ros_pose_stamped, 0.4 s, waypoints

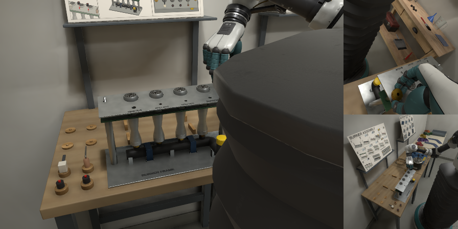R 368 -282 195, 0 0 -100, -5 100 0, 21, tips 15 28 125, 24 65 126, 6 63 126, -10 40 66, -22 39 59. Base. Camera 52 248 393, 62 -65 -44, -73 -68 -2
pose: {position: {x: 0.3675, y: -0.2817, z: 0.1952}, orientation: {x: 0.027, y: -1.000, z: 0.001, w: 0.001}}
gripper: {position: 0.0207}
thumb: {thumb_x: 0.0149, thumb_y: 0.0281, thumb_z: 0.1245}
index: {index_x: 0.0238, index_y: 0.0649, index_z: 0.1258}
middle: {middle_x: 0.0060, middle_y: 0.0626, middle_z: 0.1256}
ring: {ring_x: -0.0103, ring_y: 0.0403, ring_z: 0.0656}
little: {little_x: -0.0218, little_y: 0.0393, little_z: 0.0593}
base: {forward: 0.0000, left: 0.0000, turn_left: 0.000}

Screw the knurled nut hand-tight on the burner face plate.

pose: {position: {x: 0.3650, y: -0.2827, z: 0.1955}, orientation: {x: -0.396, y: -0.918, z: 0.002, w: 0.000}}
gripper: {position: 0.0022}
thumb: {thumb_x: 0.0173, thumb_y: 0.0465, thumb_z: 0.1186}
index: {index_x: 0.0219, index_y: 0.0548, index_z: 0.1222}
middle: {middle_x: 0.0060, middle_y: 0.0544, middle_z: 0.1213}
ring: {ring_x: -0.0102, ring_y: 0.0403, ring_z: 0.0608}
little: {little_x: -0.0203, little_y: 0.0393, little_z: 0.0551}
base: {forward: 0.0000, left: 0.0000, turn_left: -0.001}
